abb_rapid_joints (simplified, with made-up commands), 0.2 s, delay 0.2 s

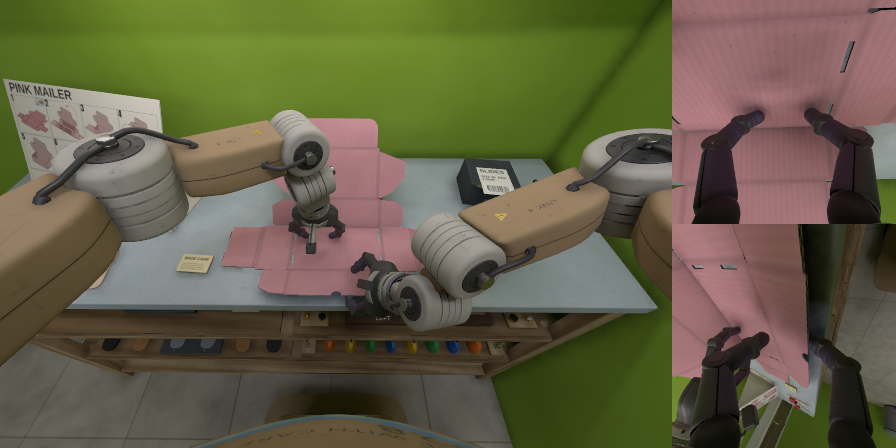R joints 85 12 -110 123 -59 -53 17, 360 -36 31, 51 36 -78, -86 23 -46, 36, tips 0 -25 146, 0 28 147. L joints 84 -7 -94 55 -75 -19 59, 492 40 18, 28 0 -96, 2 100 0, 46, tips 0 32 145, 0 -31 145. Torso joints 486. Base. Head 0 50. Camera 98 -1 531, 64 0 -77, 0 -100 0
T_ROB_R: MoveAbsJ [85.1,12.3,-110.1,122.7,-58.7,-53.4,17.1], v10, fine, tool0;
T_ROB_R: g_MoveTo 36.4;
T_ROB_R: Set_thumb [0.0,-25.4,146.0];
T_ROB_R: Set_index [0.0,27.5,147.4];
T_ROB_L: MoveAbsJ [83.9,-7.4,-93.8,54.7,-75.1,-18.9,59.3], v10, fine, tool0;
T_ROB_L: g_MoveTo 46.4;
T_ROB_L: Set_thumb [0.0,32.1,145.3];
T_ROB_L: Set_index [0.0,-30.9,145.4];
Set_torso [486.1];
Set_base [0.0,0.0,0.0];
Set_head [-0.1,50.0];

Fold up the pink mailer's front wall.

T_ROB_R: MoveAbsJ [88.9,18.5,-105.2,122.5,-55.0,-43.4,10.1], v150, fine, tool0;
T_ROB_R: g_MoveTo 23.3;
T_ROB_R: Set_thumb [0.0,-25.0,146.6];
T_ROB_R: Set_index [0.0,22.9,146.0];
T_ROB_L: MoveAbsJ [83.0,-7.6,-94.6,53.8,-74.1,-18.7,58.7], v40, fine, tool0;
T_ROB_L: g_MoveTo 14.4;
T_ROB_L: Set_thumb [0.0,18.2,142.3];
T_ROB_L: Set_index [0.0,-11.8,141.3];
Set_base [0.0,-0.1,0.0];
